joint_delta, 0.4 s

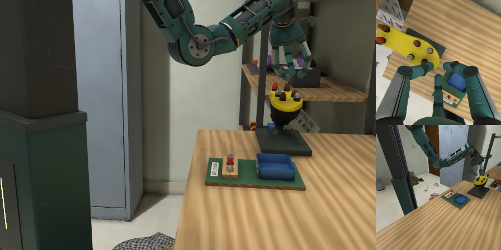R joints 24 26 98 36 -82 123, 590 -148 1071, 33 -9 -94, -77 -60 -21, 23, tips 0 -20 152, 17 10 152, -17 10 153. Torso joints 814. Base. Camera -434 -690 1207, 71 66 -25, 68 -73 1

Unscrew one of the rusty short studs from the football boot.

R451568350475497524501t500500500i500500500m499500500
